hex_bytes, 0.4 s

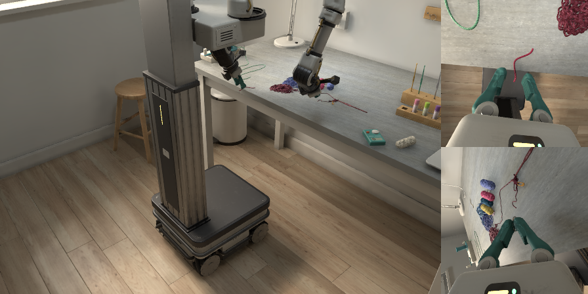R 340 634 1344, 39 65 65, 24 61 -75, 0. L 64 678 1545, 40 88 25, 52 0 -85, 27. Camera 1456, -1 54 84, 100 3 0

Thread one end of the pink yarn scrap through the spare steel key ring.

88388883462973D4FCFF28008008008008008009FF
